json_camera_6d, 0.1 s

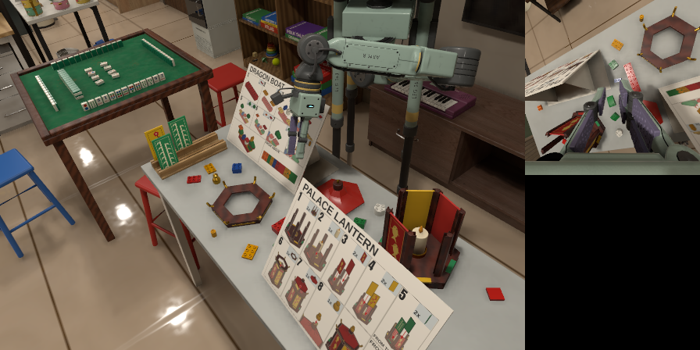R 90 -64 1013, -11 93 36, -21 -37 90, 22. Base. Camera 891, -11 -75 -65
{"arm": {"position": [0.090, -0.064, 1.013], "rotation": [-0.973, -0.022, -0.230, -0.205, -0.374, 0.905], "gripper": 0.022}, "base": [0.000, 0.000, 0.000]}

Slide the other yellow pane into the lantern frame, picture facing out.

{"arm": {"position": [0.040, -0.074, 1.025], "rotation": [-0.953, -0.028, -0.301, -0.265, -0.401, 0.877], "gripper": 0.022}, "base": [0.000, 0.000, 0.000]}
